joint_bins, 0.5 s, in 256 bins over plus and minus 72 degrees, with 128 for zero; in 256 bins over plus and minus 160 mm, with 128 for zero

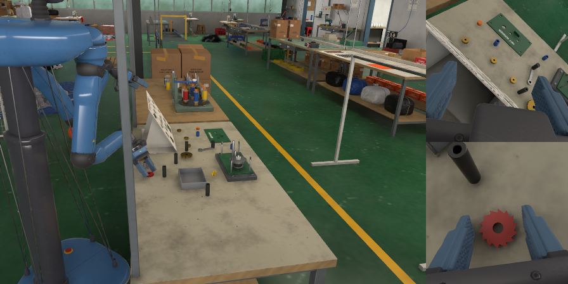R joints -15 -23 119 -39 -99 -87, 299 -301 820, 8 -62 -78, -99 -13 0, 58. L joints -23 21 129 0 -93 17, 580 5 1158, 77 -33 -54, -22 -94 25, 94. Torso joints 686. Base. Camera -861 -1417 1621, 78 50 -37, 55 -83 3

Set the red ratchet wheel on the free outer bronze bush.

129 128 128 129 129 127 50 128 128 128 128 128 128 255 128 128 128 128
